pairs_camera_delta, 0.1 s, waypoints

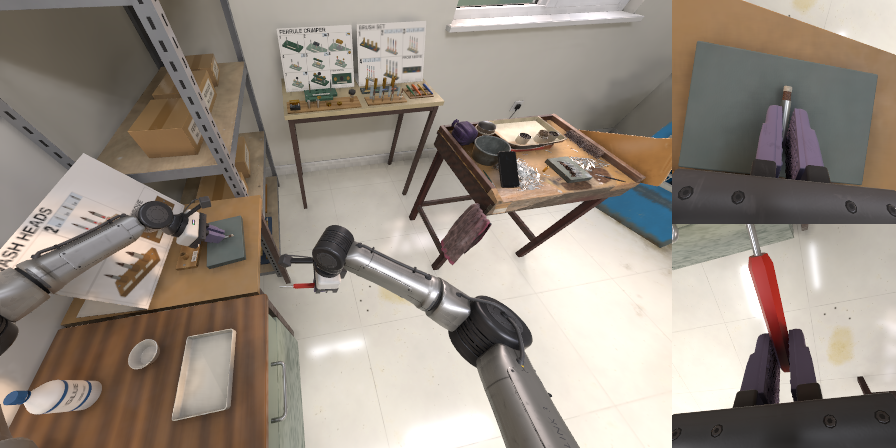R -40 162 603, -20 65 73, -14 -76 63, 13. L -371 38 703, 58 32 75, 30 77 -56, 8. Base. Camera 1433, 0 -59 -81

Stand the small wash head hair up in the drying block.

R: position x=+0 y=+1 z=+0 rotation rx=-0.1 ry=+0.6 rz=+0.4 grip=-12 | L: position x=+5 y=-12 z=-31 rotation rx=+0.2 ry=-0.7 rz=+0.4 grip=-8 | base forward=+0 left=+0 turn_left=+0.0
